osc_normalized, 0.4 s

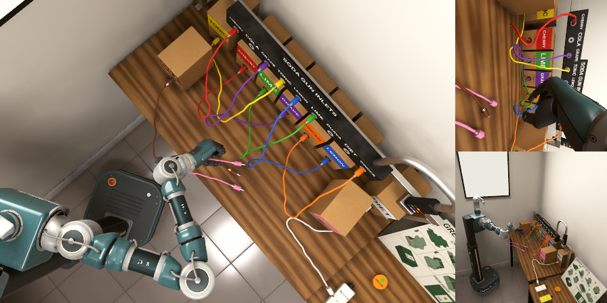R 414 -451 167, -1 -72 -70, 100 -3 1, 14, tips 15 26 125, 15 67 126, 6 44 74, -10 41 66, -21 40 59. Base. Camera 343 -493 1338, 8 2 -100, 33 -94 1

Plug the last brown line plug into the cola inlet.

[-0.132, -0.182, -0.523, -0.002, -0.141, -0.106, 0.70, 0.000, 0.000, 0.000, 0.000, 0.000, 0.000, 0.000, 0.000, 0.000, 0.000, 0.000, 0.000, 0.000, 0.000, 0.000, 0.000, 0.000, 0.000]
